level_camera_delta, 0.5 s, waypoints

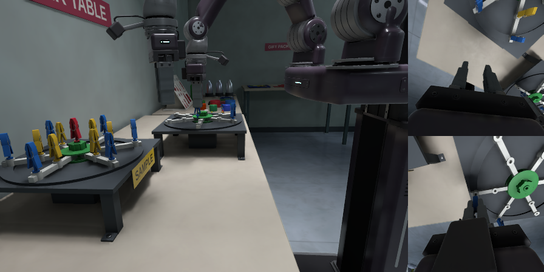R -24 109 793, -1 100 -1, 11 1 99, 11. L -84 57 526, 1 100 0, -29 0 96, 36. Base. Camera 291, -1 27 96, 100 3 0

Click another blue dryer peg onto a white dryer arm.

R502510500500500500489 L500500500 B500500500
